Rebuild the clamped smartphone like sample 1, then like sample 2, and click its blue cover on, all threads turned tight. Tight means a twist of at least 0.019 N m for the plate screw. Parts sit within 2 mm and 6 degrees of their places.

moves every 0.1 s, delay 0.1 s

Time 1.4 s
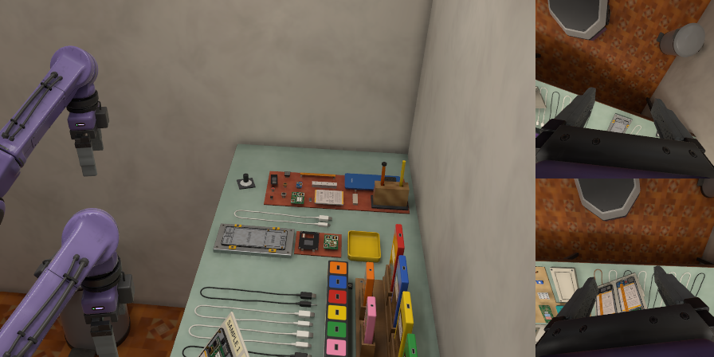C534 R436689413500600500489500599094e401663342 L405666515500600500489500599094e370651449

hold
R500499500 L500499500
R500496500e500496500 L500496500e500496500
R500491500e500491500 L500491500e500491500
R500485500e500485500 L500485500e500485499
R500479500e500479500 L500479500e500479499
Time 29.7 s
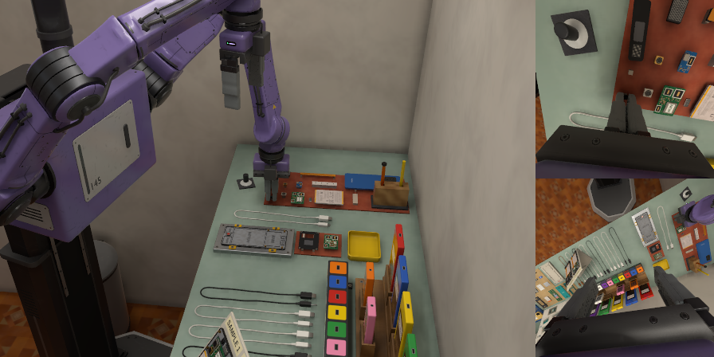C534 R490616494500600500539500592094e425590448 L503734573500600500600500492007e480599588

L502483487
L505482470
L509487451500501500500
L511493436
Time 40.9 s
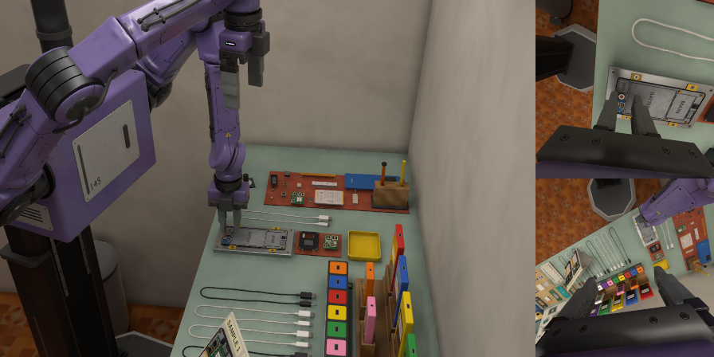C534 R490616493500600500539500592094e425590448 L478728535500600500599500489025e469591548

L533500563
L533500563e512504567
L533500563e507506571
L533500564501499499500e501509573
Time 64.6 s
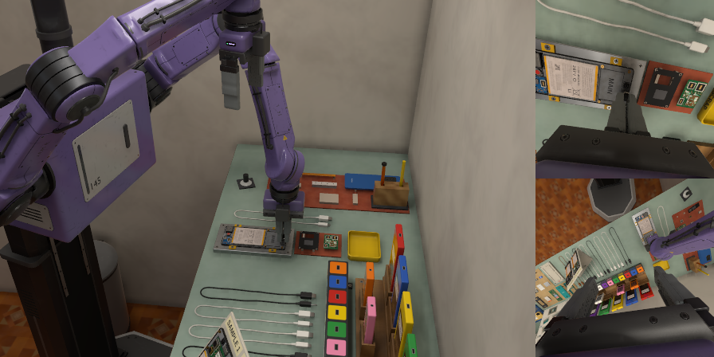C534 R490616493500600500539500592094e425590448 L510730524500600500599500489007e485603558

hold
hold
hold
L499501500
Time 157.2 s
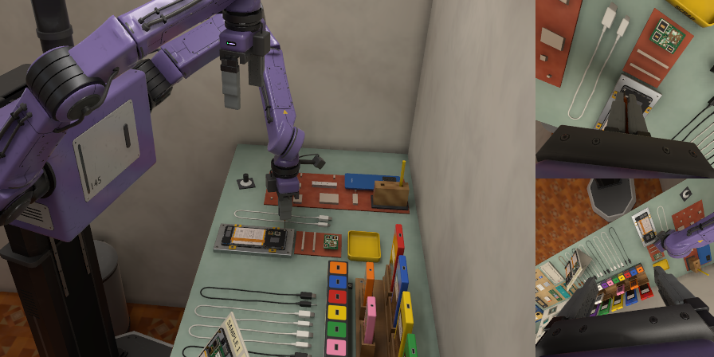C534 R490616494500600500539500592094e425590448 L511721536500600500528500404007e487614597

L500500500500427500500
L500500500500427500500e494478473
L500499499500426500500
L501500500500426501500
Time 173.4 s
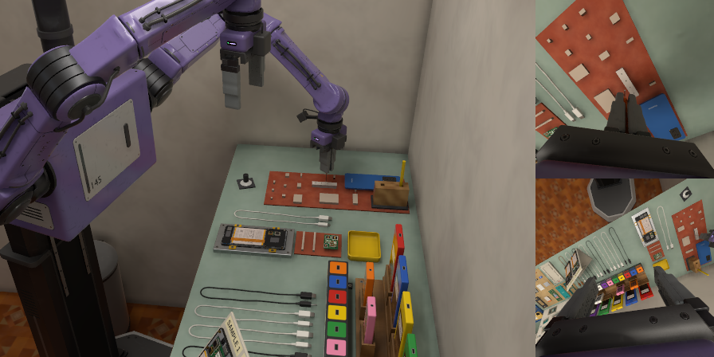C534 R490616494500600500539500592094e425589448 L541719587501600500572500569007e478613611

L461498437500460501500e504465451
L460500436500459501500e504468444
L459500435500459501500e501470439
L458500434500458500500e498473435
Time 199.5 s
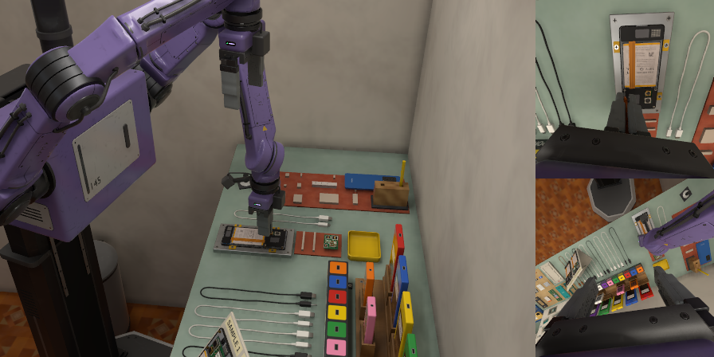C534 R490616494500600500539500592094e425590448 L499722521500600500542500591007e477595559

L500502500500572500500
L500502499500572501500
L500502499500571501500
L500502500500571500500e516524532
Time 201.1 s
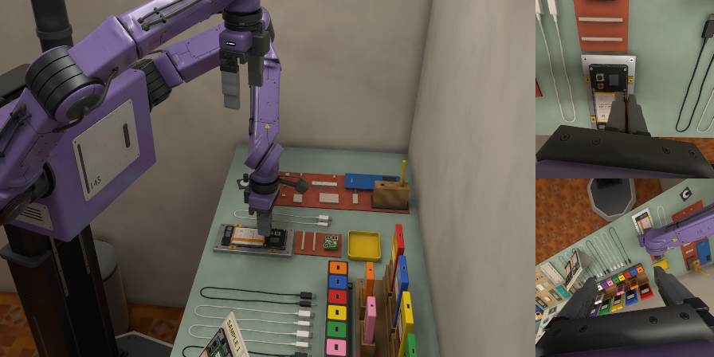C534 R490616494500600500539500592094e425589448 L499722521501600500463501407007e492619590

L500502500500529501500
hold
hold
hold
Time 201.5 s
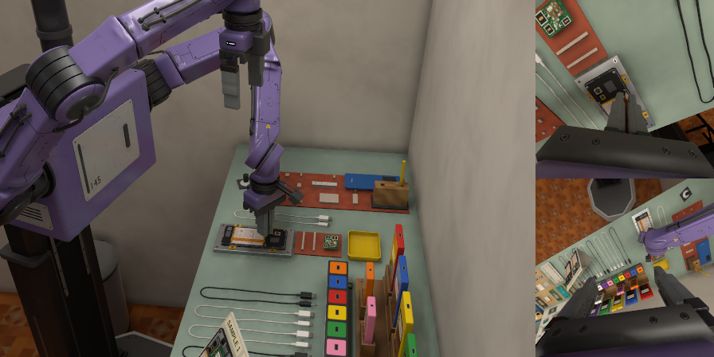C534 R490616494500600500539500592094e425589448 L499722521500600500427500431007e493622592

hold
L500499500
L500496500500497500500
L500496499500478500500e499497500
L500496499500456500500
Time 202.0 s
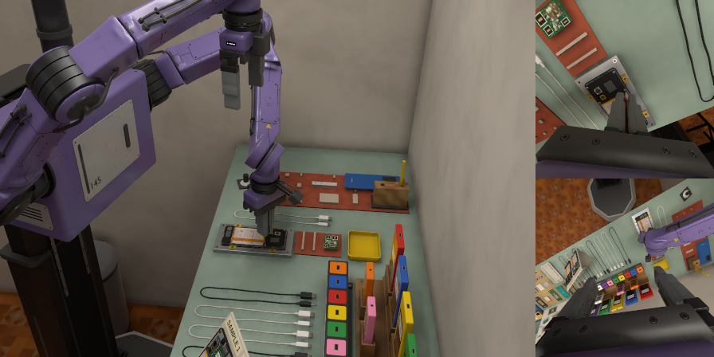C534 R490616494500600500539500592094e425590448 L499721521500600500428500431007e492622592

L500498499500438500500
L500499500500430500500
L500499500500428500500e495480485
L500500500500427500500
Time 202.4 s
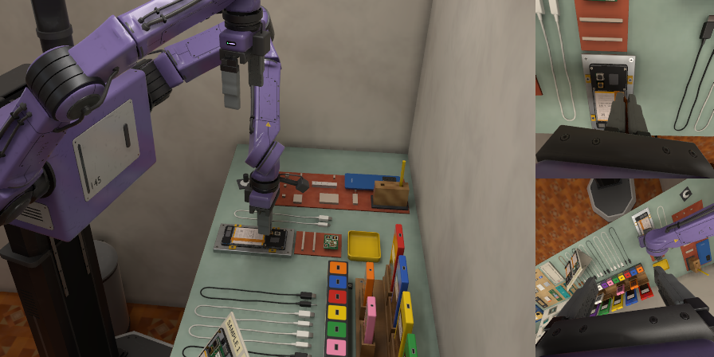C534 R490616494500600500539500592094e425589448 L499721521500600500483500401007e492618590

L500500500500427500500e494480483
L500500500500427500500
L500499500500426500500e492478479
L500500500500426500500
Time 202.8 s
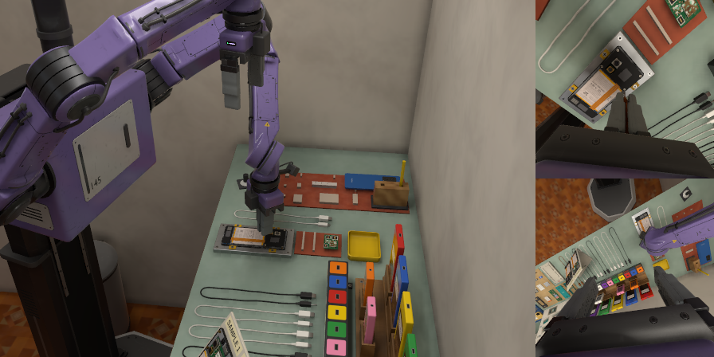C534 R490616494500600500539500592094e425590448 L499721521500600500558500419007e490611585

L500500500500426500500
L500500500500427500500e488478472
L500499500500427500500
L500499500500427501500
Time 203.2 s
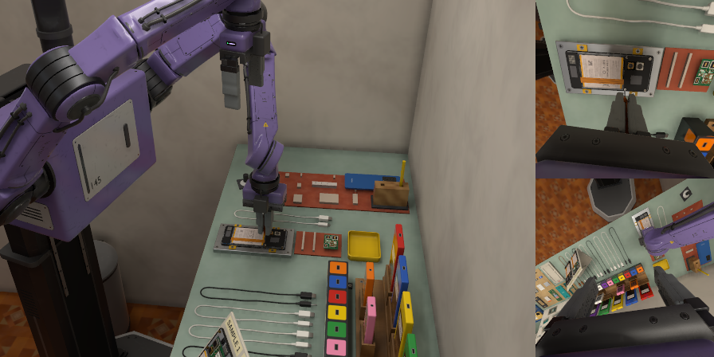C534 R490616494500600500539500592094e425589448 L499721521500600500599500486007e486604576

L500500500500426501500
L501500500500426500500e483482468
L501500500500426500500
L501500500500427500500
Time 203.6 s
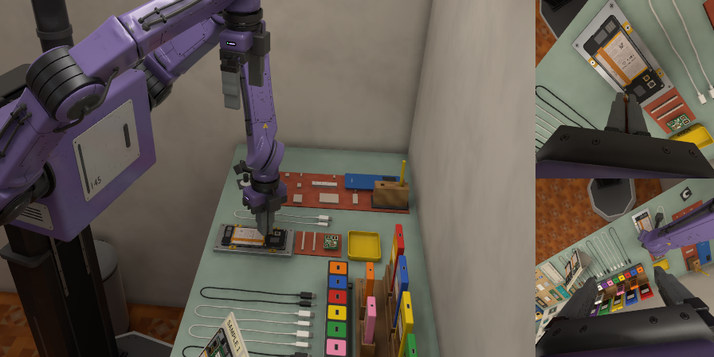C534 R490616494500600500539500592094e425589448 L499721521500600500579500562007e481597566

L500500500500427500500
L500500501500427500500
L500499501500427500500
L500499500500427500500
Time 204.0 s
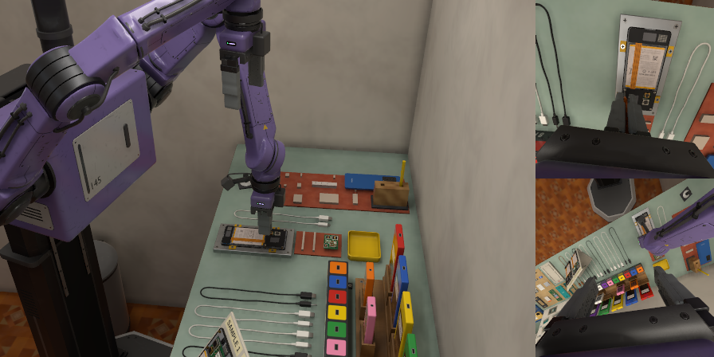C534 R490616494500600500539500592094e425590448 L499721521500600500510500599007e475593556

L500500500500427500500e484496475
L500500500500427500500
L500500500500427500500
L500500500500430500500
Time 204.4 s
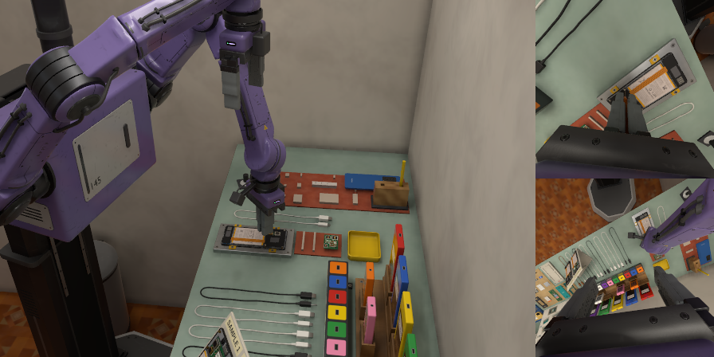C534 R490616494500600500539500592094e425590448 L499721521500600500436500577007e470591548

L500503500500449500500
L500505500500474500500
L500505500500511500500
L500503500500541500500
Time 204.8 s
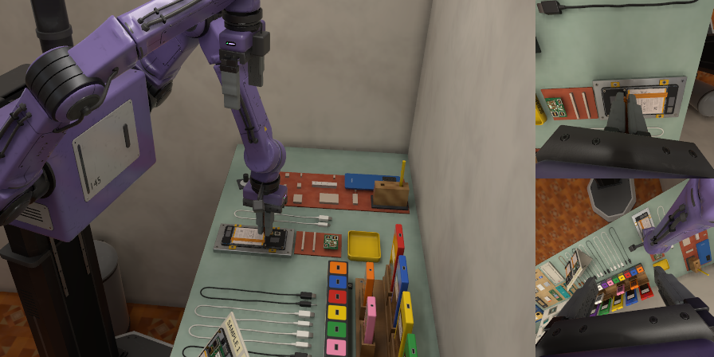C534 R490616493500600500539500592094e425590448 L499721521500600500406500534007e466592541

L500502500500561500500e515501521
L500502500500570500500
L499502500500573500500
L499502500500574500500
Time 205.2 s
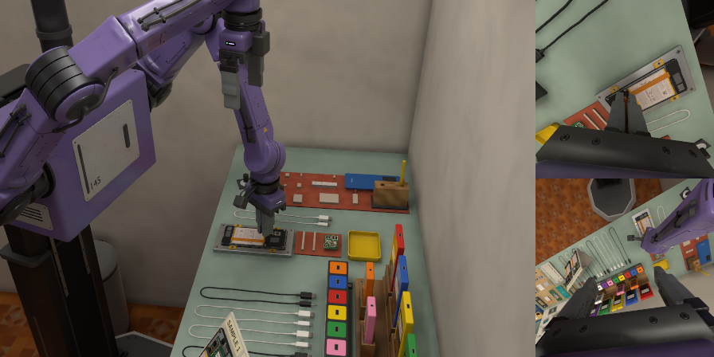C534 R490616494500600500539500592094e425590448 L499722521501600500442500581007e470592546

L500502500500574501500
L500502500500574501500e521509531
L500502500500574501500
L499502500500574500500
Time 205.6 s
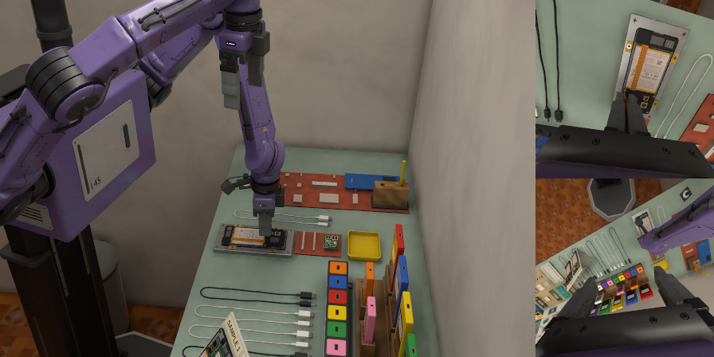C534 R490616494500600500539500592094e425590448 L499722521500600500517500599007e475593554

L499502500500575500500
L499502500500575500500e521517535
L500502500500575501500
L500502500500574501500
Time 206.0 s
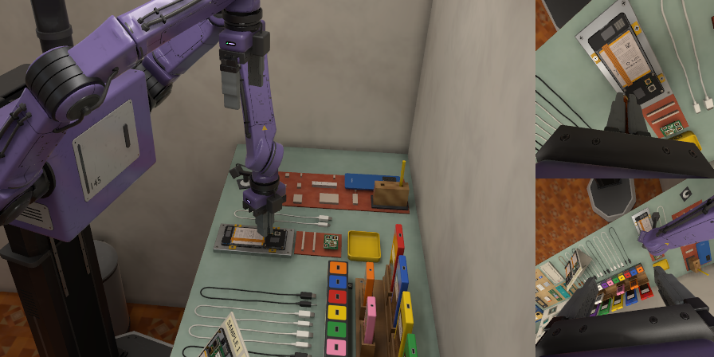C534 R490616494500600500539500592094e425590448 L499722521501600500583499556007e480597563

L500501500500574500500
L500502499500574500500e516524532
L500502499500574500500
L500501499500574500500
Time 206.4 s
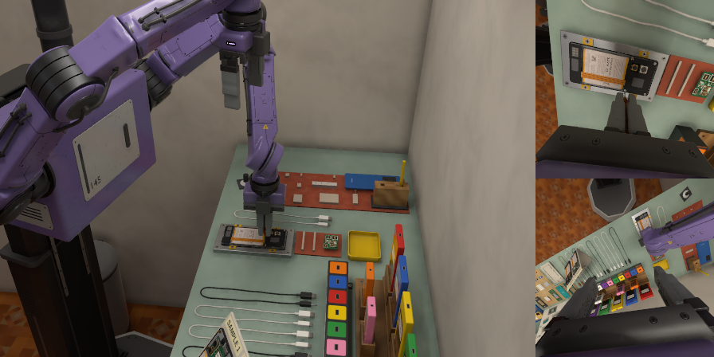C534 R490616494500600500539500592094e425589448 L499722521500600501598500481007e486603574

L500501500499574500500
L500501500499574500500e509524526
L500501501499574500500
L500501500500574500500e508526522
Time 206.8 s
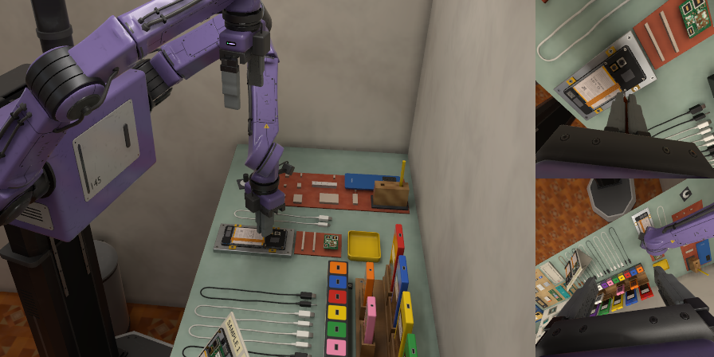C534 R490616494500600500539500592094e425590448 L499722521500600500555500417007e489610582

L501501500500574500500
L501501500500574500500
L501501500500574500500e505522516
L500501500500574500500
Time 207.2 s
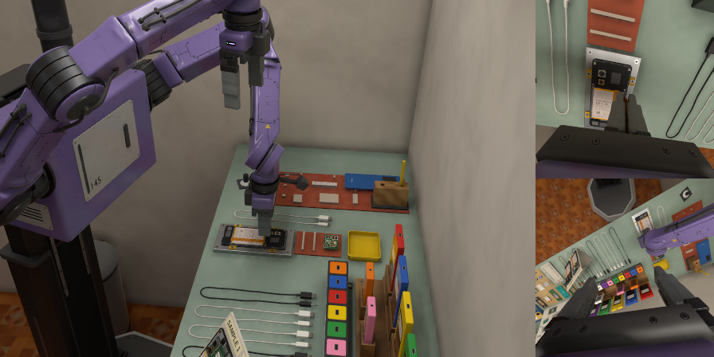C534 R490616494500600500539500592094e425590448 L499722521500600500479500402007e492617588

L500501500500574500500
L500501500500574500500
L500501500500574500500e502519512
L500501500500570500500
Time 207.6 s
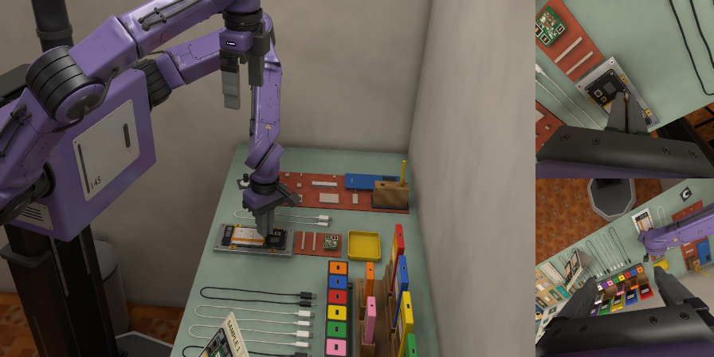C534 R490616494500600500539500592094e425589448 L499722521500600501415501447007e493623592

L500501500500551500500
L501501501499529501500
hold
hold
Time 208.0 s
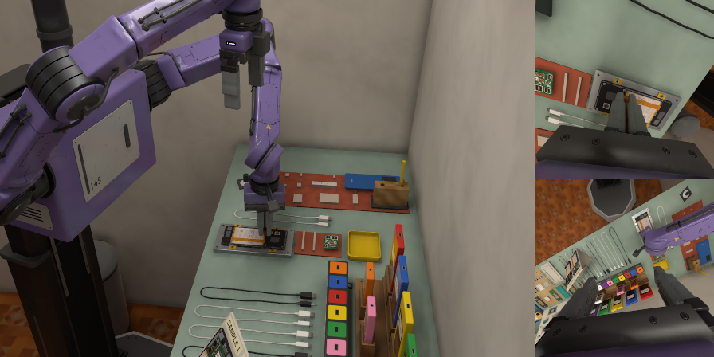C534 R490616494500600500539500592094e425590448 L499722521500600500400500498007e493627595

L501501500500501500500
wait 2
L500499500
L500496500500496499500
L500496500500478499500
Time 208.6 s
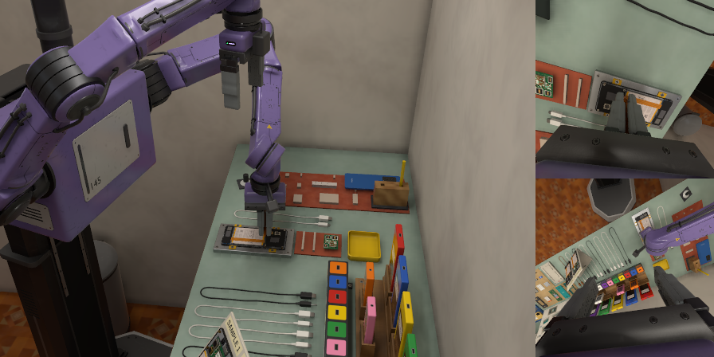C534 R490616494500600500539500592094e425590448 L499722521500600500400500500007e493627595

L500496500500456500500
L500498499500439500500e499486492
L500499500500431500500
L500500499500428500500
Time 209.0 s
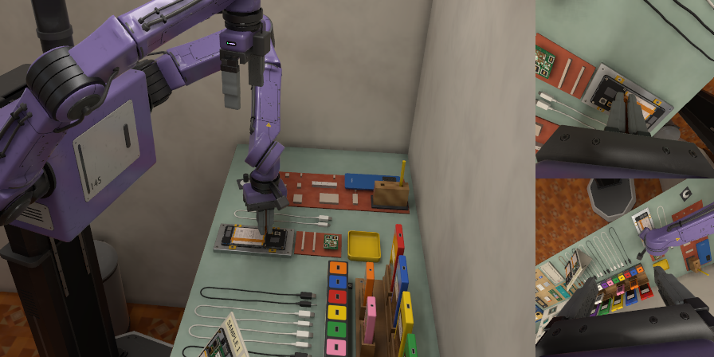C534 R490616494500600500539500592094e425590448 L499721521500600500406500465007e492624594

L500500500500427500500e497483488
L500500500500427500500
L500499500500428500500
L500499500500428500500e496482485
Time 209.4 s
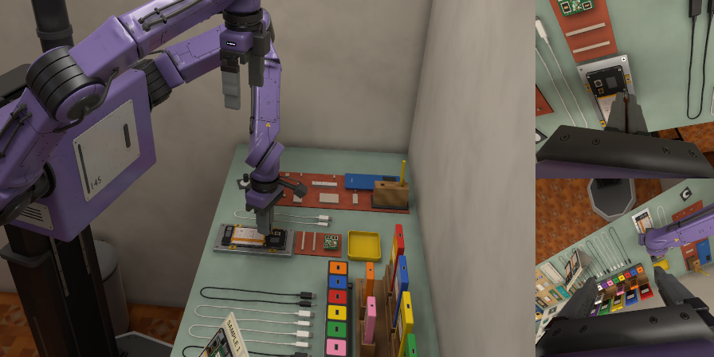C534 R490616494500600500539500592094e425590448 L499721521500600500458500409007e492619591

L500499499500428500500
L500500499500427500500
L500500500500427500500e493479480
L500500500500427500500
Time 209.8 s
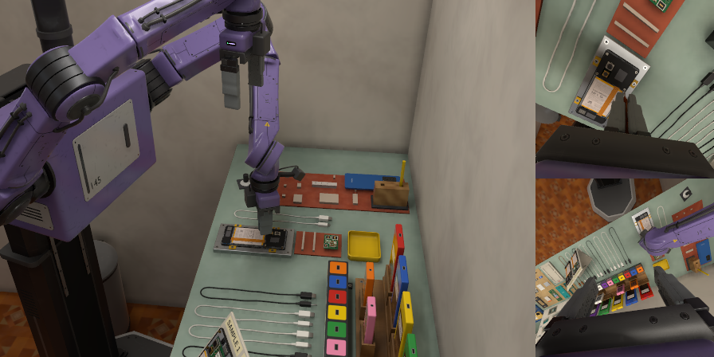C534 R490616494500600500539500592094e425589448 L499721521501600500535500406007e490612586

L500500500500427500500
L500500500500428501500e489478475
L501500500500428501500
L500499499500428500500e487479473
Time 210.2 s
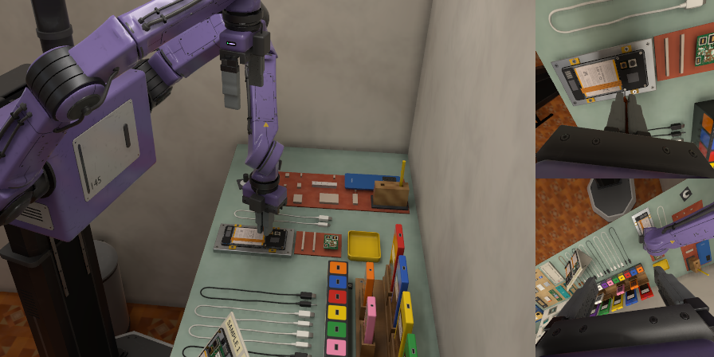C534 R490616494500600500539500592094e425590448 L499721521500600500591500460007e487605578

L501499500500427500500
L500500500500427500500
L500500501500427500500
L500500500500428500500
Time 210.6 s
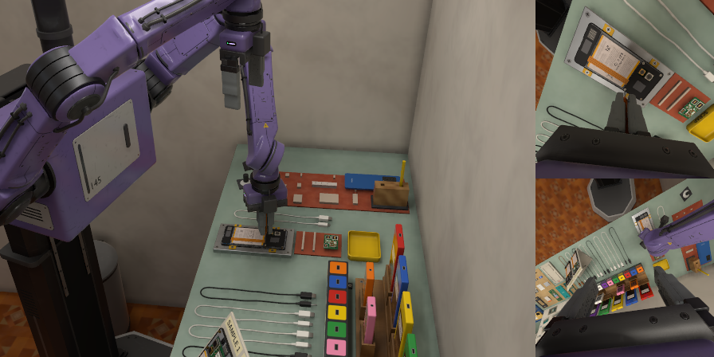C534 R490616494500600500539500592094e425589448 L499721521500600500593500537007e483599569

L500499500500428500500e482486469
L500499500500428500500
L500500500500428500500
L500500501500428500500
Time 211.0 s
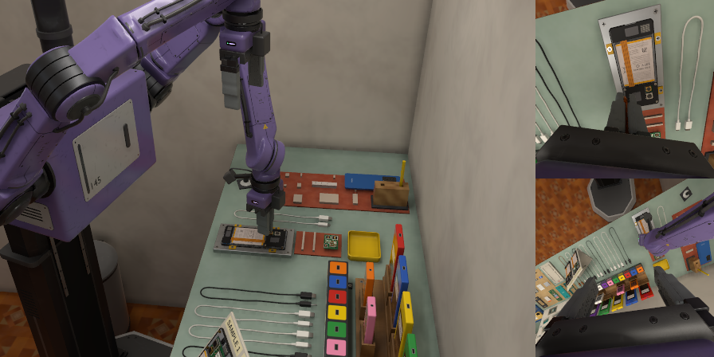C534 R490616494500600500539500592094e425589448 L499721521500600500539500592007e477594559

L500500500500428500500
L500500500500428500500e483496475
L500500500500428500500
L500500500500427500500
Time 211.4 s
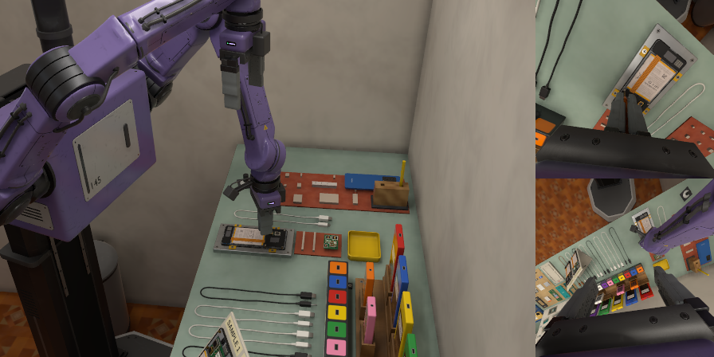C534 R490616494500600500539500592094e425589448 L499721521500600500462500593007e471592549

L500500500500431500500
L500502500500450500500
L500505500500475500500
L500505500500511500500
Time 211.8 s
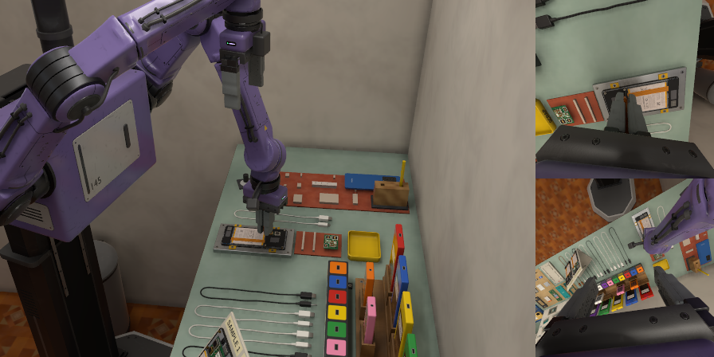C534 R490616494500600500539500592094e425590448 L499721521500600500409500542007e466591542

L500504500500540500500e513502513
L500502500500561500500e516501521
L500502500500570500500
L500502500500574500500
